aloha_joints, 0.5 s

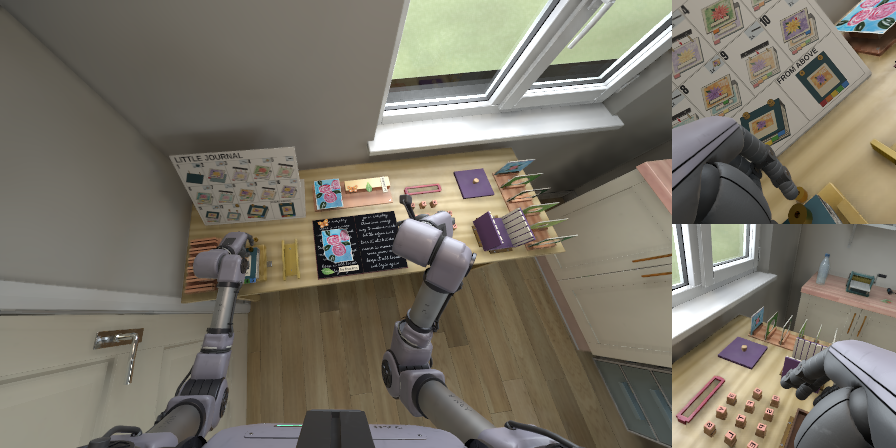R joints 4 -11 138 138 102 -118, 455 -232 1152, 42 8 -90, 18 -98 0, 96, tips 15 -12 123, 26 105 124, 5 106 125, -16 106 122, -40 102 103. L joints -7 12 97 12 -53 0, 442 336 892, -1 -1 -100, -100 2 1, 13, tips 15 -27 124, 22 -66 126, 5 -43 74, -11 -40 66, -27 -37 59. Torso joints 715. Base. Camera 216 0 1722, 37 0 -93, 1 -100 0
[-0.120, 0.210, 1.690, 0.217, -0.933, 0.005, 0.14, 0.015, -0.027, 0.124, 0.022, -0.066, 0.126, 0.005, -0.043, 0.074, -0.011, -0.040, 0.066, -0.027, -0.037, 0.059, 0.062, -0.184, 2.400, 2.406, 1.774, -2.059, 1.00, 0.015, -0.012, 0.123, 0.026, 0.105, 0.124, 0.005, 0.106, 0.125, -0.016, 0.106, 0.122, -0.040, 0.102, 0.103, 0.715, 0.000, 0.000, 0.000]

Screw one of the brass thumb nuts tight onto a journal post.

[-0.022, -0.048, 1.494, -0.634, -1.159, 1.152, 0.14, 0.016, -0.026, 0.124, 0.023, -0.066, 0.126, 0.005, -0.043, 0.074, -0.011, -0.040, 0.065, -0.027, -0.037, 0.060, 0.062, -0.185, 2.400, 2.406, 1.773, -2.059, 1.00, 0.015, -0.012, 0.123, 0.026, 0.105, 0.124, 0.005, 0.106, 0.125, -0.016, 0.106, 0.122, -0.040, 0.102, 0.103, 0.715, 0.000, 0.000, 0.000]
